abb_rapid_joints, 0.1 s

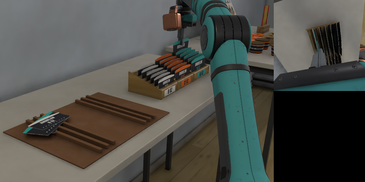R joints 54 32 52 0 95 -141, 585 -733 136, 0 0 -100, -100 6 0, 0. Camera 16 602 430, 48 -81 -34, -86 -51 2
MoveAbsJ [54.5,32.2,52.0,0.0,95.4,-140.8], vmax, fine, tool0;
g_MoveTo 0.0;

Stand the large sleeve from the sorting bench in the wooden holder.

MoveAbsJ [54.5,31.9,54.7,0.0,93.1,-140.8], vmax, fine, tool0;
